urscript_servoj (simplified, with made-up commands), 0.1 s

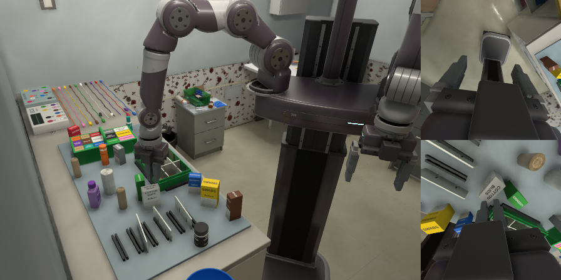R joints 55 48 27 92 -3 12 -53, 275 -495 120, -1 -1 -100, 2 -100 1, 13. L joints -18 11 24 122 0 24 18, 336 99 299, 0 0 -100, 0 -100 0, 94. Torso joints 867. Base. Camera 977 -102 718, -83 -24 -50, -29 96 2
right: servoj([0.9526, 0.8427, 0.4741, 1.6126, -0.0458, 0.2083, -0.9295])
right: rq_move(220)
left: servoj([-0.3105, 0.1910, 0.4126, 2.1280, -0.0033, 0.4104, 0.3134])
left: rq_move(0)
set_torso([0.867])
set_base([0.000, 0.000, 0.0000])

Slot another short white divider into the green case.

right: servoj([0.8006, 0.9399, 0.4180, 1.4827, -0.0082, 0.2961, -1.1738])
left: servoj([-0.3091, 0.1914, 0.4129, 2.1280, -0.0009, 0.4103, 0.3098])
set_base([0.000, 0.000, 0.0002])
